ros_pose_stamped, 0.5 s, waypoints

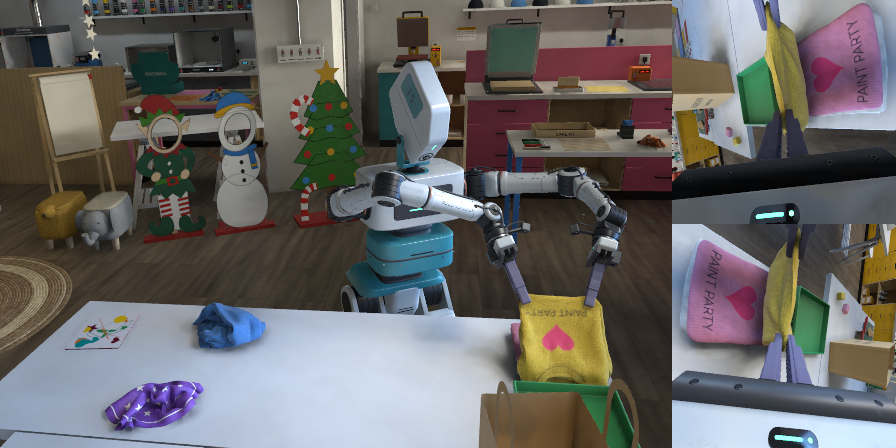R 579 83 927, 72 2 -69, 65 -36 67, 8. L 656 224 926, 43 -56 -71, -65 35 -67, 8. Base. Camera 1823 -845 1725, -89 29 -35, 33 94 -4
right_pose: {position: {x: 0.5791, y: 0.0825, z: 0.9270}, orientation: {x: 0.757, y: 0.524, z: 0.327, w: 0.214}}
right_gripper: {position: 0.0081}
left_pose: {position: {x: 0.6562, y: 0.2243, z: 0.9260}, orientation: {x: -0.427, y: 0.819, z: -0.378, w: 0.064}}
left_gripper: {position: 0.0082}
base: {forward: 0.0000, left: 0.0000, turn_left: 0.000}

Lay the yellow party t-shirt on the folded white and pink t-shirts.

right_pose: {position: {x: 0.5146, y: 0.1143, z: 0.8642}, orientation: {x: 0.745, y: 0.523, z: 0.339, w: 0.239}}
right_gripper: {position: 0.0076}
left_pose: {position: {x: 0.5917, y: 0.2560, z: 0.8633}, orientation: {x: -0.417, y: 0.814, z: -0.397, w: 0.077}}
left_gripper: {position: 0.0073}
base: {forward: 0.0002, left: 0.0000, turn_left: -0.001}
